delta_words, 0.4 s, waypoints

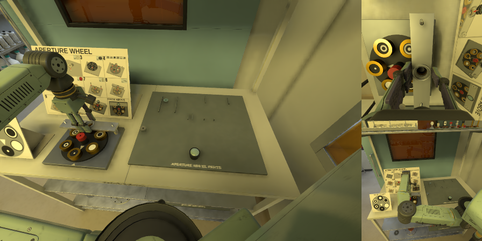R -372 440 388, -1 100 0, 9 0 100, 45. Base. Camera 1310, 0 74 67, 100 0 0

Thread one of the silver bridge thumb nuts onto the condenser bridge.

R up 2 tipaway 0 open 9 B500500500
